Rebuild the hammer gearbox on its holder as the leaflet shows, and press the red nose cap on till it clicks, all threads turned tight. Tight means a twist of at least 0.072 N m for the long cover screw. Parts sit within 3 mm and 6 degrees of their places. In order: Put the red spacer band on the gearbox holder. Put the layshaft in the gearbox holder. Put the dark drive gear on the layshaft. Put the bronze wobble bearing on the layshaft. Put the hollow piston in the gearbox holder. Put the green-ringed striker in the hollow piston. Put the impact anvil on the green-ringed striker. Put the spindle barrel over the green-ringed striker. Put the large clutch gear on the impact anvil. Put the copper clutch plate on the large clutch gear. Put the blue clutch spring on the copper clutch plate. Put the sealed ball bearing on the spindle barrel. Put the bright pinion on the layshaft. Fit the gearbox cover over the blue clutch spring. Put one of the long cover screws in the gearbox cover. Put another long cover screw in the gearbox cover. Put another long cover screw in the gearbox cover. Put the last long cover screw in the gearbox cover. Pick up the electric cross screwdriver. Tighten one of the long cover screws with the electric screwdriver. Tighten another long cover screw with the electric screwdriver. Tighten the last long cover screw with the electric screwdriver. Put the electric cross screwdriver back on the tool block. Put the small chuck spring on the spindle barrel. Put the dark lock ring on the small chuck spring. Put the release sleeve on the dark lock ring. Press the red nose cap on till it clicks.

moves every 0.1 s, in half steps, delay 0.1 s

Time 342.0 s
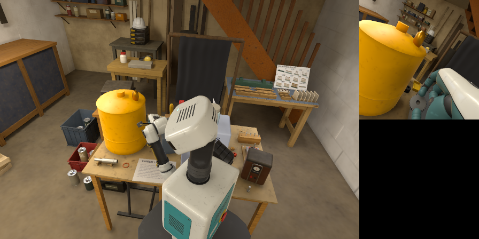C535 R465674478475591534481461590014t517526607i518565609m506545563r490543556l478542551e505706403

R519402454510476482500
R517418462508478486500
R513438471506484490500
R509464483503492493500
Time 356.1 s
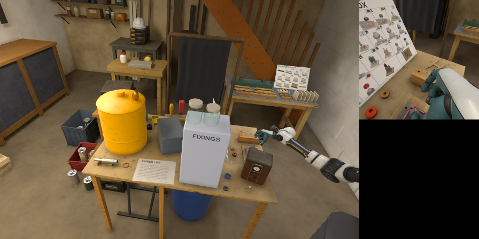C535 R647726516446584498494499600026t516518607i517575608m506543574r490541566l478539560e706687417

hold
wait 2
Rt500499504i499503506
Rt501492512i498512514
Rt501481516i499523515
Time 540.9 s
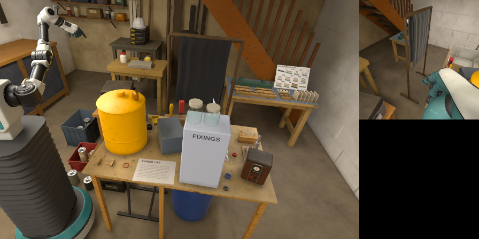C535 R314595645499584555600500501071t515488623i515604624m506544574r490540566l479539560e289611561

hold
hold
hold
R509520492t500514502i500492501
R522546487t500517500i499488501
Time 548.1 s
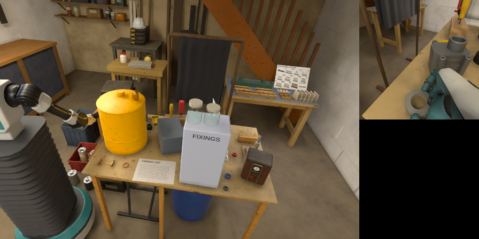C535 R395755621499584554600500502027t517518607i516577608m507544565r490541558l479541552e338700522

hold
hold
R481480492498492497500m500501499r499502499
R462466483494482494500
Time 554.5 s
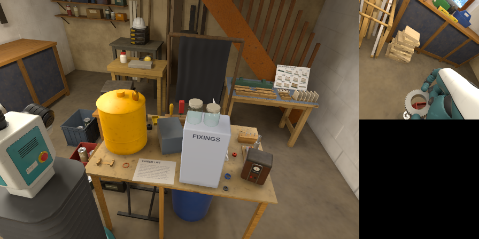C535 R245698479499600500418499558028t516518607i517577608m507545562r490543556l478542551e311709444

Rt501508498
hold
hold
hold
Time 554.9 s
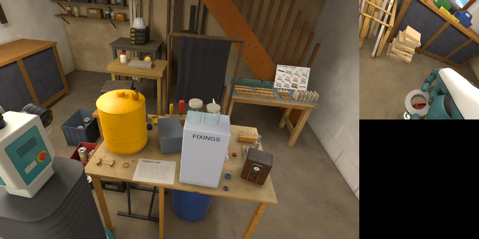C535 R243698479500600500418500557028t516518607i517577608m507545562r490543556l478542551e311709444

B498500500
B491499500
B479498499
B466497499
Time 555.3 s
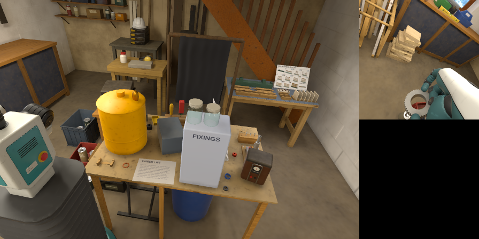C535 R245699479500600500418500557028t516518607i517577608m507545562r490543556l478542551e312709444

B454495499
B445494498
B440494498
B437494498
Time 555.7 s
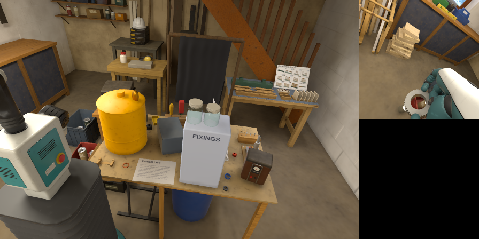C535 R268698478500600500418500558028t516518607i517577608m507545562r490543556l478542551e331710443

B436494498
B439494498
B444494498
B451495498
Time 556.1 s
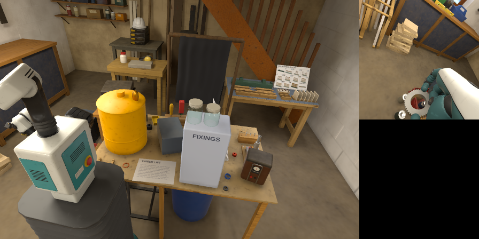C535 R295698476500600500419500558028t516518607i517577608m507545562r490543556l478542551e358709440

B461496499
B472497499
B485499499
B494500500
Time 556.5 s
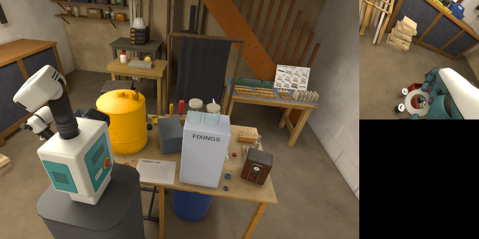C535 R312698475499600500419499559028t516518607i517577608m507545562r490543556l478542551e376709439

B493501500
B485501500
B475502500
B466503500
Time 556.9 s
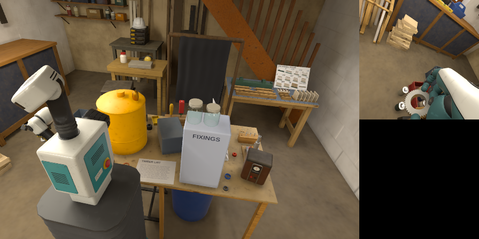C535 R313699474501600500419500559028t516518607i517577608m507545562r490543556l478542551e380709438

B458504499
B451505499
B446505499
B441505499
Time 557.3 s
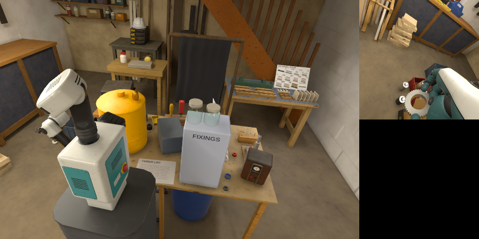C535 R334698468500600500419500559028t516518607i517577608m507545562r490543556l478542551e397710433

B437506499
B434507499
B430507499
B429506499
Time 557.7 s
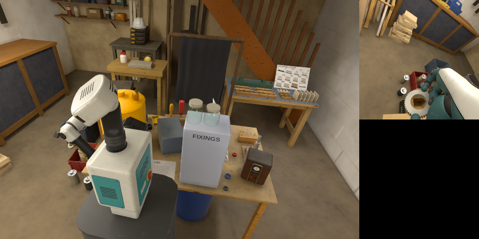C535 R360698460500600500419500559028t516518607i517577608m507545562r490543556l478542551e423709425

B429506499
B431507498
B432507498
B436506499
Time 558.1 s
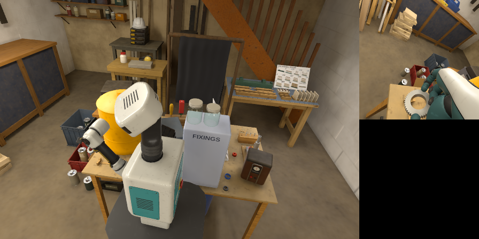C535 R390698452500600500420500560028t516518607i517577608m507545562r490543556l478542551e452709416

B441505499
B445505499
B452505499
B459504500
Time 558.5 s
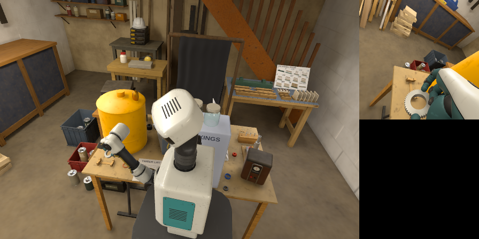C535 R415698445499600500420499560028t516518607i517577608m507545562r490543556l478542551e478709409

B465503500
B473502500
B482502499
B491501499
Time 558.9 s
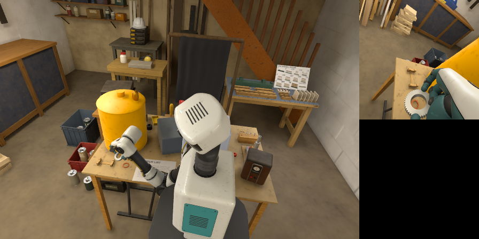C535 R428698440499600500420499560028t516518607i517577608m507545562r490543556l478542551e492709404

B496500500
B493500502
B486500503
B478500504
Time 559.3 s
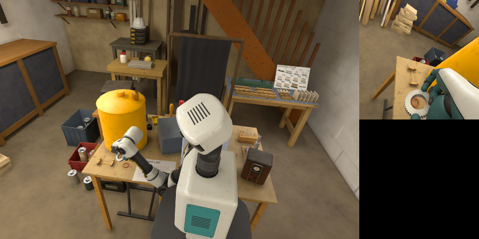C535 R429699440500600500420500560028t516518607i517577608m507545562r490543556l478542551e496709403

B471500506
B464500507
B457500508
B452500509
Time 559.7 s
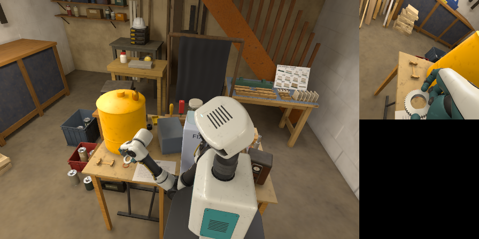C535 R442698435500600500419500558028t516518607i517577608m507545562r490543556l478542551e507710400

Rt501508498i500491497 B446500511
B442500512
B437500512
B434500512
